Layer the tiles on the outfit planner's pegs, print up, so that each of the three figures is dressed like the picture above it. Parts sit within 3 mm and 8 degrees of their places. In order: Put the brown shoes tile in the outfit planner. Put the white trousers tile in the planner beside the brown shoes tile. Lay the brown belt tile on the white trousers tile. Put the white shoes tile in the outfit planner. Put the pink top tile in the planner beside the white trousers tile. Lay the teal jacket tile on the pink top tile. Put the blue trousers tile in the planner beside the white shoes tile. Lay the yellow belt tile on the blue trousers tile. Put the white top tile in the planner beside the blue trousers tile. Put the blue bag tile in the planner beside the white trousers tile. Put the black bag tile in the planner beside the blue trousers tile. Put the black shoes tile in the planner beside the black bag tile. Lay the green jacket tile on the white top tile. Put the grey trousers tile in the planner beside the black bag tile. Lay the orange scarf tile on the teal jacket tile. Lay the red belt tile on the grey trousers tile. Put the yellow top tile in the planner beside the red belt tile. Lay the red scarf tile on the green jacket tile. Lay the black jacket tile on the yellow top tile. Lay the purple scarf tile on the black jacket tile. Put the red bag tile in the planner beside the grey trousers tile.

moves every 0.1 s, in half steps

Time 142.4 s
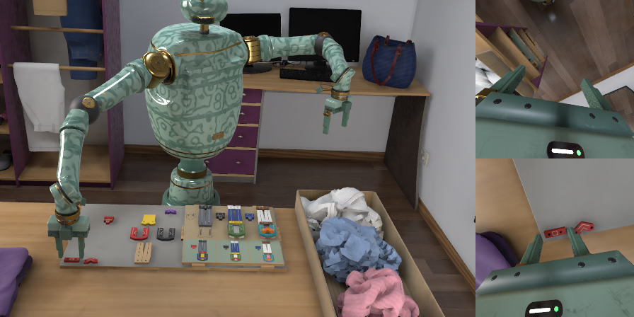C526 R389753592500600500600500503050e389660654 L604702745501600500571500571110e594638817

R498518500
R500512500
R498506502500500502489
R500502500
hold
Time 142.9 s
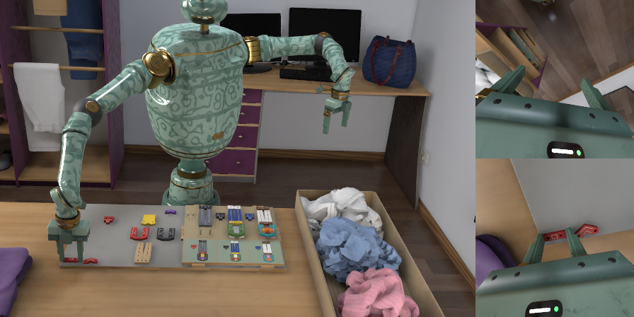C526 R389756592500600500600500503043e392662653 L604702745501600500571500571110e595638817

hold
R500496502
R502476502
R506452504
R531440518
